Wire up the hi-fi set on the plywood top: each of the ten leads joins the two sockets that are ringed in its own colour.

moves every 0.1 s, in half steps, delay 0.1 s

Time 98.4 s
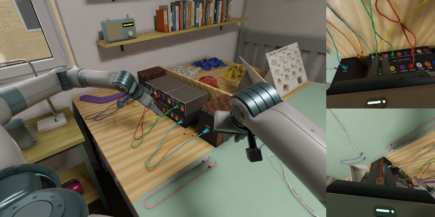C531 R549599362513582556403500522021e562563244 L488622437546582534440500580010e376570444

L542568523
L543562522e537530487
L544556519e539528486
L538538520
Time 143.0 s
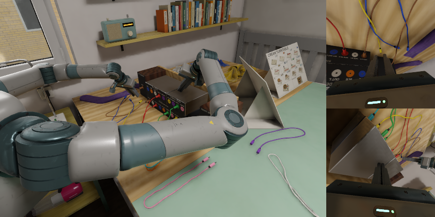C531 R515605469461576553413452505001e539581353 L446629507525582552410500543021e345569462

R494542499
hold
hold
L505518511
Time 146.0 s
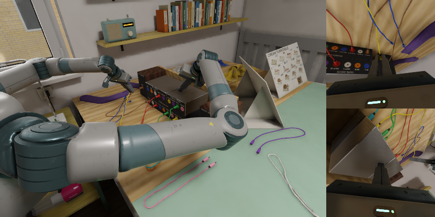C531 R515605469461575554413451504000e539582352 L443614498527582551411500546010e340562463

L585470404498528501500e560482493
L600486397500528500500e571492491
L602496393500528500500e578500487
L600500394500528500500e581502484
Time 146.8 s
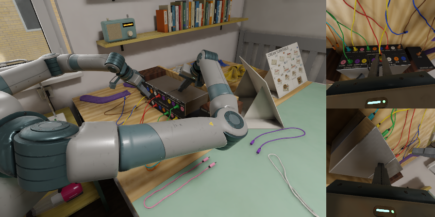C531 R515605469461575554413451504000e539581353 L473608463541582540431500572010e362557459

L590536444500522500500
L577554485
L555550514
L539534522
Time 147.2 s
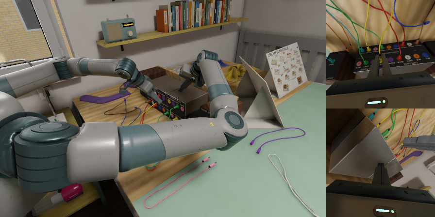C531 R515605469461575554413451504000e539582353 L487613454545582535439500579010e375560454

L522516519
L512506514
hold
L502500503
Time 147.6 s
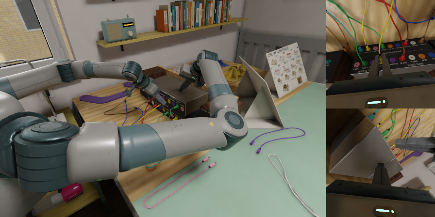C531 R515605469461575554413451504000e539582353 L492618457546582535439500580010e379563453

hold
hold
hold
hold
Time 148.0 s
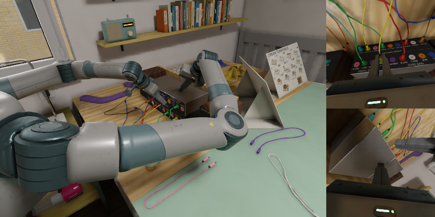C531 R515605469461575554413451504000e539582353 L493617457546582535439500580010e379563452

hold
L506502501
L510502501
L514502503
L513500506
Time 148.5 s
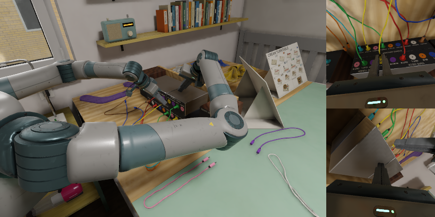C531 R515605469461575554413451504000e539582353 L493618457546582535439500580010e380563452

L511500509
L511500509
L508500509
hold
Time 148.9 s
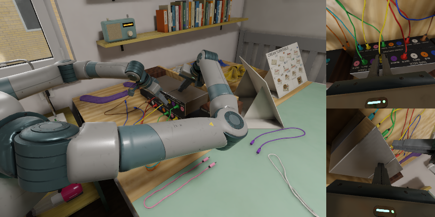C531 R515605469461575554413451504000e539582353 L495618458546582535439500580010e381564451

hold
hold
L507502507
L513500513
L518500517
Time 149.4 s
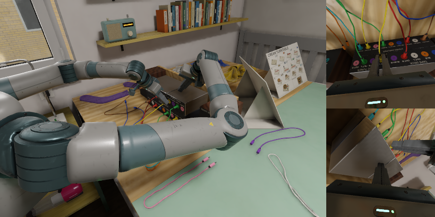C531 R515605469461575554413451504000e539582353 L496618459545582535439500580010e382564451

L521500517
hold
hold
L503502505e495496503
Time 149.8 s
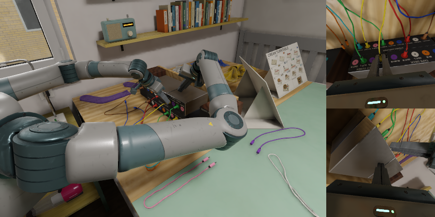C531 R515605469461575554413452504001e539582353 L497617460544583534439500579011e384563450

L494502499
R493542500 L493502497
hold
L495500496
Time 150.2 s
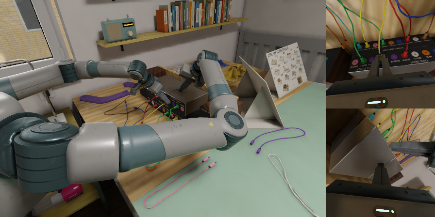C531 R515605469461575554413451504000e539582353 L498618460546582535439500579010e383563450

hold
hold
L498500501500500500500
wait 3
L498500501
hold
hold
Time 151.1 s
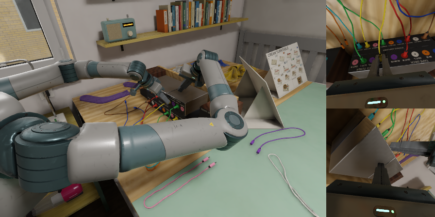C531 R515605469461575554413451504000e539582353 L498618460546581535439500579010e383563451

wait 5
L498500501500500500510
hold
L498498501
L491486494498500501500
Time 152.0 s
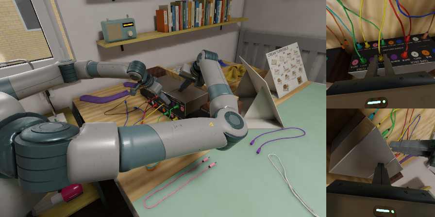C531 R515605469461575554413451504000e539582353 L497618460546581536439500579020e383563451

L478472488498498501500
L457460493494486502500
L439460510491468501500
L424472534484446501500
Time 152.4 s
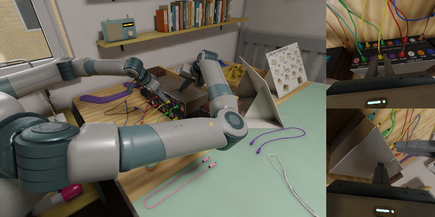C531 R515605469461575554413451504000e539582353 L493613458544582536436501577020e381561452

Re494512506 L414488555479426502500e487486506
L410502567478414503500e491492504
L406508572476408504500e497496502
L406510572476408504500e497502502
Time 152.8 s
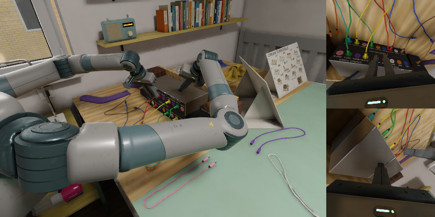C531 R515605469461575554413451504000e539582353 L479610467527587541410507544020e377558453

L405510571476408504500e498504501
L407510569476408504500e498504501
L407508567476408504500e500506500
L411510564476408504500e502504499
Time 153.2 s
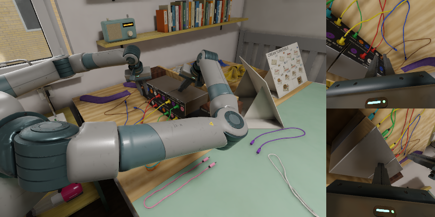C531 R515605469461575554413451504000e539581353 L465612477507592538400508497020e376558454

L413516561479412504500
L422536557482426502500
L435562551487444502500
L450584541491466501500
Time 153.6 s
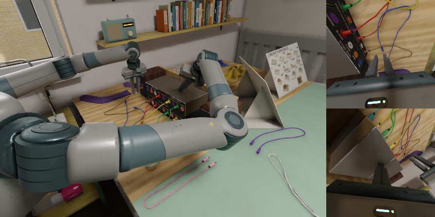C531 R515605469461575554413451504000e539582353 L451614488488596524415503447020e376560454

L468594531
L482580519
L490558514
L496534508
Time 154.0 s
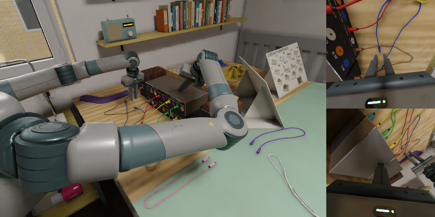C531 R515605469461575554413451504000e539582353 L444629493485597517424500435020e374568455

L496518505
hold
hold
hold
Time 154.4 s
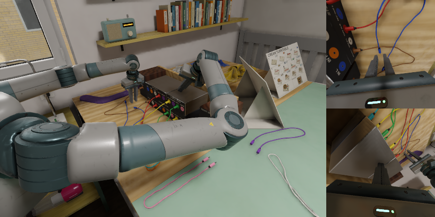C531 R515605469461575554413451504000e539582353 L443633494485597518424500435020e373571455

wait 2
L504512499502500503500
L509524496506500506500e522504490
L513540494507502507500
L512546497509502506500
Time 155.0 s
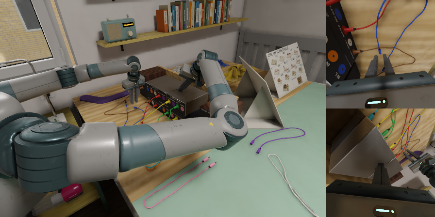C531 R515605469461575554413451504000e539582353 L444635494483597520424500435020e375571454

L506548501
L497542507
L496532508
L494520506
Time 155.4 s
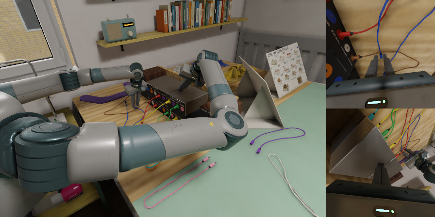C531 R515605469461575554413451504000e539582353 L445643494481595523423500436020e377574452

hold
hold
hold
L500500500500500500480
hold
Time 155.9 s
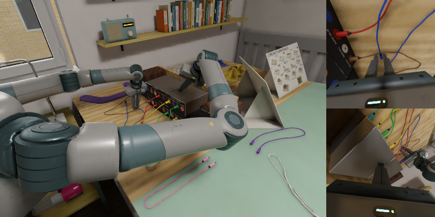C531 R515605469461575554413451504000e539582353 L445644494481595523423500436020e377576452

hold
hold
hold
hold
L503484498
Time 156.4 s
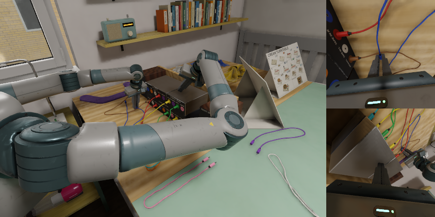C531 R515605469461575554413451504000e539582353 L445644494481595523423500436010e377576452

L507464493
L517434479
L527420468500506500500
L531432467504530499500e499462506
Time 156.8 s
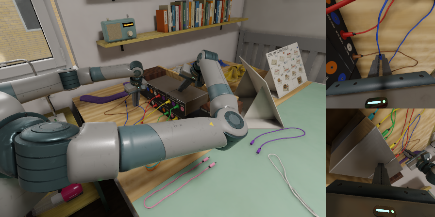C531 R515605469461575554413451504000e539582353 L446637492481595523423501436010e377573452

L533454473512560499500e474470515
L529480478516580499500e455482523
L530490477518588498500
L534496472518590498500
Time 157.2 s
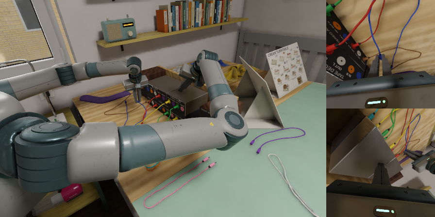C531 R515605469461575554413451504000e539582353 L452629487491593535406505465010e375568454

L539498469518590498500
L540498466518590498500e449500517
L540500466518590498500e451498516
L539500464518590498500e448498516
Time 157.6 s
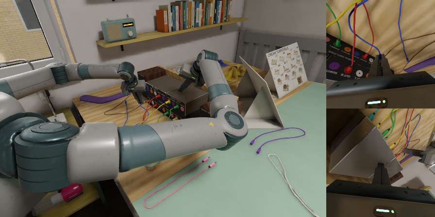C531 R515605469461575554413451504000e539582353 L458629482514589544402506518010e366568458

L537500466518590498500e445500515
L532500469518588498500e442498515
L532502472518584498500
L536516478512560497500
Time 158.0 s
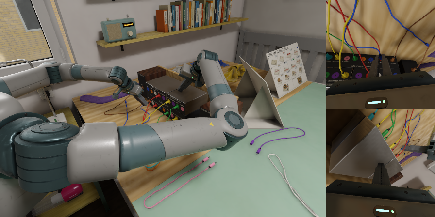C531 R515605469461575554413451504000e539582353 L465629476537584540424503565010e357567460

L542532484506534498500
L550546495
L551550504
L543538514
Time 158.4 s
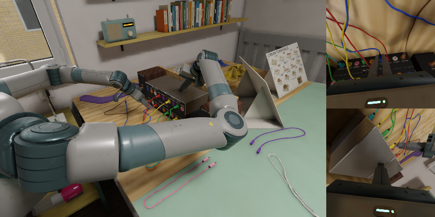C531 R515605469461575554413451504000e539582353 L472634474546582534440500580010e356570460

L533524517
L522512514
L512506511
hold
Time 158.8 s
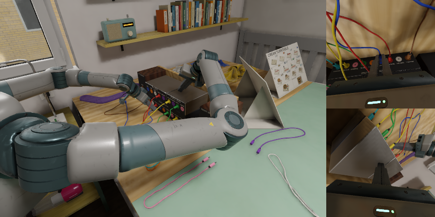C531 R515605469461575554413451504000e539582353 L478638476546582535439500580010e362573458

hold
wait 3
L506500501500502500500
L511500502500506500500
L513500506
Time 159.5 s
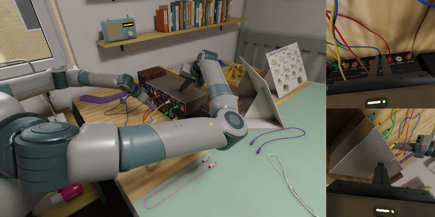C531 R515605469461575554413451504000e539582353 L478638476546582535439500579010e363574458

L513500508
L511502509
L512502511
hold
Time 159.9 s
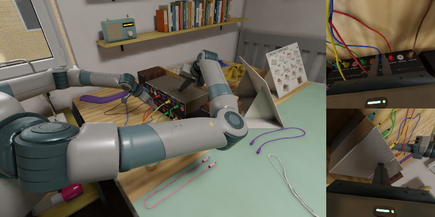C531 R515605469461575554413451504000e539582353 L480638477546582534441500581010e365574457

hold
hold
hold
L507500507
L514500510
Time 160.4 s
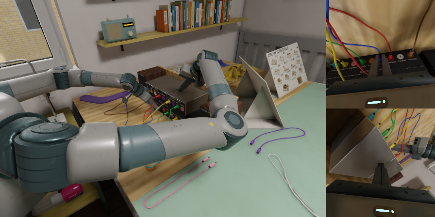C531 R515605469461575554413451504000e539582353 L481638478546582534441500581010e366574457

L520500516
L521500517
Le514494496
hold
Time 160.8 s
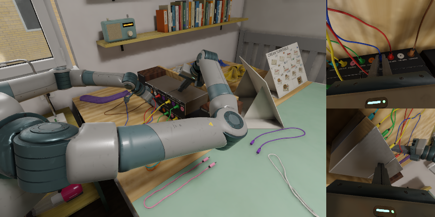C531 R515605469461575554413452504001e539582353 L483638479545583533441500581010e368574456

L503498505
L496498498
L493498497
hold
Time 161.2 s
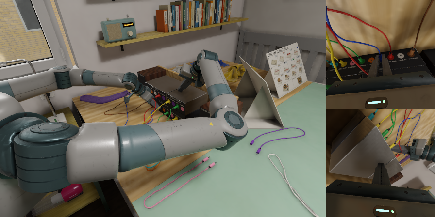C531 R515605469461575554413451504000e539582353 L483638479546582534441500581010e368573456

hold
hold
hold
L498500501500500500500
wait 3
L498500501
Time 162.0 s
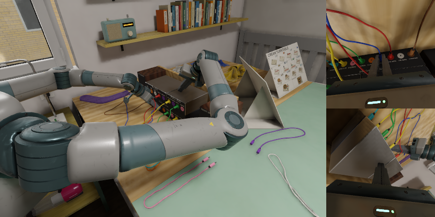C531 R515605469461575554413451504000e539582353 L483638479547581534441500581010e367573457

hold
hold
hold
L498500501500500500510
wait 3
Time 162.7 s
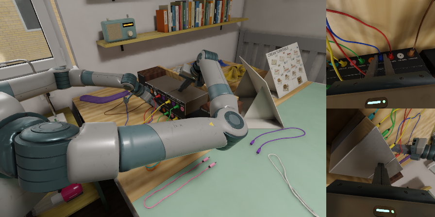C531 R515605469461575554413451504000e539582353 L482638479547581534441500581020e366573457

R493538500 L499498498
R493522500 L489484491498500501500
R491504504 L476464482
R481480518 L462436472
R465458538 L449414464
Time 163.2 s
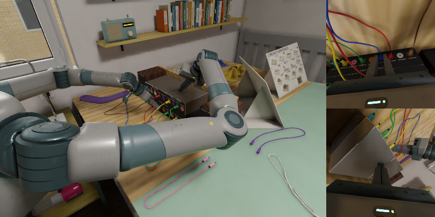C531 R515605469461576552413451505002e539581353 L481636478547582534441500581020e365572457

R441450566 L439398459e446436519
R426456583 L429394463500494500500
R417470596 L421410483498476501500
R418476603 L414436512498454501500
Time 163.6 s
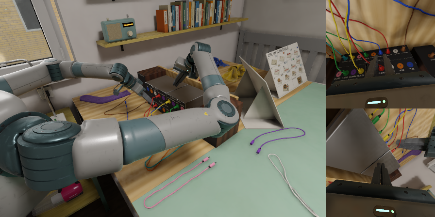C531 R507599478461577551413452505003e534577364 L472621472547582534441500581020e356562461

R418478603 L406466543498432501500
R419484602e422464600 L402486563500418500500e494484499
R422496596e420474592 L397496573500412500500
R430514586e424484577 L396498574501408502500
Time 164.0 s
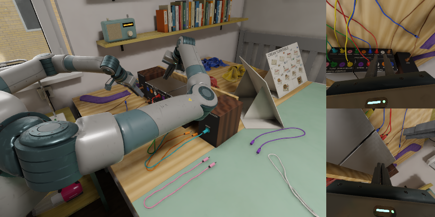C531 R494596496460577550413451505003e522573382 L458613477533582547418500557020e352557462

R447534562 L396498574501408502500
R468544538 L399500572501408502500
R487544516 L405510571501414502500
R495538503 L417524567501424502500
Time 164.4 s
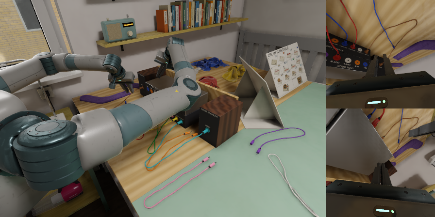C531 R484600508461577551413452505003e512572392 L440613490504582557400500507020e353556462

R497530499 L433554569501450502500e502534499
R498524497 L451578571e496544501
R499520498 L465588567502492499500e484548501
R496528498 L477578556
